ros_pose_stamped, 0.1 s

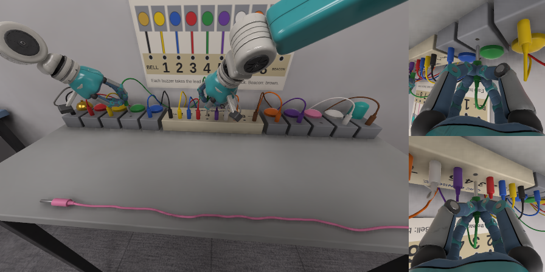R 591 -14 105, 62 31 -72, 17 84 51, 6, tips 0 -5 121, 5 0 120, 0 14 121, -15 0 121. L 612 265 104, 52 -45 -73, 4 86 -51, 6, tips 0 5 120, 5 0 120, 0 -14 120, -15 0 121. Base. Head 0 35. Camera 165 0 278, 82 0 -57, 0 -100 0
right_pose: {position: {x: 0.5907, y: -0.0140, z: 0.1049}, orientation: {x: 0.167, y: 0.913, z: 0.225, w: 0.296}}
right_gripper: {position: 0.0059}
right_thumb: {thumb_x: 0.0000, thumb_y: -0.0049, thumb_z: 0.1205}
right_index: {index_x: 0.0052, index_y: 0.0000, index_z: 0.1204}
right_middle: {middle_x: 0.0000, middle_y: 0.0144, middle_z: 0.1211}
right_ring: {ring_x: -0.0151, ring_y: 0.0000, ring_z: 0.1213}
left_pose: {position: {x: 0.6117, y: 0.2654, z: 0.1040}, orientation: {x: -0.050, y: 0.928, z: -0.259, w: 0.264}}
left_gripper: {position: 0.0060}
left_thumb: {thumb_x: 0.0000, thumb_y: 0.0051, thumb_z: 0.1199}
left_index: {index_x: 0.0053, index_y: 0.0000, index_z: 0.1201}
left_middle: {middle_x: 0.0000, middle_y: -0.0143, middle_z: 0.1204}
left_ring: {ring_x: -0.0151, ring_y: 0.0000, ring_z: 0.1208}
base: {forward: 0.0000, left: 0.0000, turn_left: 0.000}
head: {pan: 0.001, tilt: 0.610}

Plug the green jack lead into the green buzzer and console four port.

right_pose: {position: {x: 0.5900, y: -0.0143, z: 0.0992}, orientation: {x: 0.169, y: 0.918, z: 0.220, w: 0.284}}
right_gripper: {position: 0.0000}
right_thumb: {thumb_x: 0.0000, thumb_y: 0.0092, thumb_z: 0.1105}
right_index: {index_x: -0.0168, index_y: 0.0000, index_z: 0.1042}
right_middle: {middle_x: -0.0010, middle_y: -0.0077, middle_z: 0.1070}
right_ring: {ring_x: 0.0089, ring_y: -0.0010, ring_z: 0.1063}
left_pose: {position: {x: 0.6099, y: 0.2662, z: 0.0983}, orientation: {x: -0.051, y: 0.932, z: -0.253, w: 0.255}}
left_gripper: {position: 0.0000}
left_thumb: {thumb_x: 0.0000, thumb_y: -0.0072, thumb_z: 0.1116}
left_index: {index_x: -0.0151, index_y: 0.0000, index_z: 0.1047}
left_middle: {middle_x: -0.0010, middle_y: 0.0066, middle_z: 0.1074}
left_ring: {ring_x: 0.0069, ring_y: 0.0010, ring_z: 0.1068}
